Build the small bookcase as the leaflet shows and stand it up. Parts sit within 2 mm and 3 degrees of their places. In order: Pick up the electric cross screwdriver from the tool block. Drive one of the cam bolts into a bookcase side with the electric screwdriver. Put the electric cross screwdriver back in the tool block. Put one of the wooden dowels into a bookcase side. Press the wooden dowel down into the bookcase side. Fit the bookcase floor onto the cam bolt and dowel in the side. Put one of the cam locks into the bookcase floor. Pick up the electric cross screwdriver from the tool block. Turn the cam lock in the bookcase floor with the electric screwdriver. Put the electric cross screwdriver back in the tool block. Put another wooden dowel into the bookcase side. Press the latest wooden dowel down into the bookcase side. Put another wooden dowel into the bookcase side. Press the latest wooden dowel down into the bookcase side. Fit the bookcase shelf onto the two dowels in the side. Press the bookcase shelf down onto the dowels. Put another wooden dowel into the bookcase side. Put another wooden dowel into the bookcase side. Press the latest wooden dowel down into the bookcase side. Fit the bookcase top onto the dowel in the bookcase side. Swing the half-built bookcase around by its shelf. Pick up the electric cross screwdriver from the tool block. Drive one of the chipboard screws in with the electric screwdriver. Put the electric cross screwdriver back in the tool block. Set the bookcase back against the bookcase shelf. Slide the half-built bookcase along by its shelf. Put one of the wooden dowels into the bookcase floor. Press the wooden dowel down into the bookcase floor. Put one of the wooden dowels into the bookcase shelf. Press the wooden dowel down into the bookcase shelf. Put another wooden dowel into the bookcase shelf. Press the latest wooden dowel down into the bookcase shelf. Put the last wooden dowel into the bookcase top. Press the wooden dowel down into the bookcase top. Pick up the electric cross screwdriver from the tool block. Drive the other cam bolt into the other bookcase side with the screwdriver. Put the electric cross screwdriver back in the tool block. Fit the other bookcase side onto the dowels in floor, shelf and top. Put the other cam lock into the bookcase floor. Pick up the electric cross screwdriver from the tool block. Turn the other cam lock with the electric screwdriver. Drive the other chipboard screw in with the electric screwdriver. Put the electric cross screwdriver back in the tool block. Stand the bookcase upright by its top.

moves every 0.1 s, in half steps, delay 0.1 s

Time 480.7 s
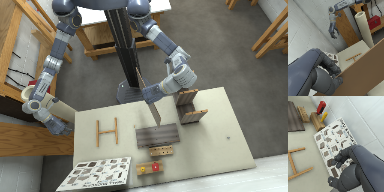C566 R371719300500600500568500427028t515525624i523568625m506568626r490540566l478539559e356680396 L501666323486599506597512523000t516467622i522454624m506457624r490457556l478458551e548666382

B463556479
B462558478
R503498504 B461559478
B460560478
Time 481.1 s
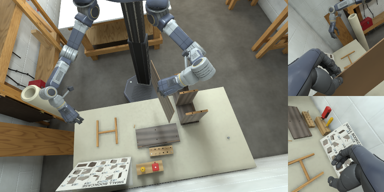C566 R388719317500600500563500422028t515525624i523568625m506568626r490540566l478539559e379680414 L520666331487599507598512516000t516467622i522454624m506457624r490457556l478458551e570666387

B459560478
B460560477
B460560477
B461559478
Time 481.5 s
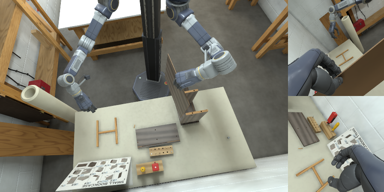C566 R408719335500600500557500418028t515525624i523568625m506568626r490540566l478539559e406680432 L540666340487599508599512509000t516467622i522454624m506457624r490457556l478458551e594666392

B462557479
B463555479
B464553480
B466550481
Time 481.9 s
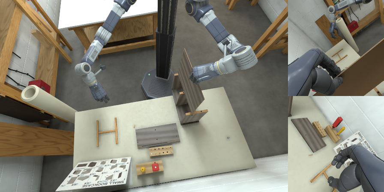C566 R428719350500600500552500415028t515525624i523568625m506568626r490540566l478539559e431680447 L560666346487599509599512503000t516467622i522454624m506457624r490457556l478458551e616666395

B469547482
B471544484
B473540485
L496498503 B476535487
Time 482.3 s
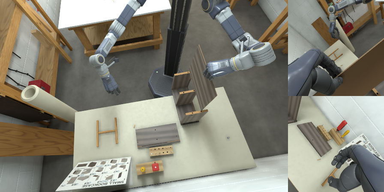C566 R444719361500600500547500412028t515525624i523568625m506568626r490540566l478539559e452680457 L576666350488599509599512498000t516467622i522454624m506457624r490457556l478458551e634666396

B479531488
B482526490
B485522492
Lt499459476m497520484 B488517494
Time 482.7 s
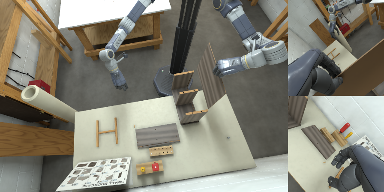C566 R455719368499600500544500410028t515525624i523568625m506568626r490540566l478539559e465680463 L586666352488599510599512494000t516467622i522454624m506457624r490457556l478458551e645666396

B492511495
B496506497
hold
hold
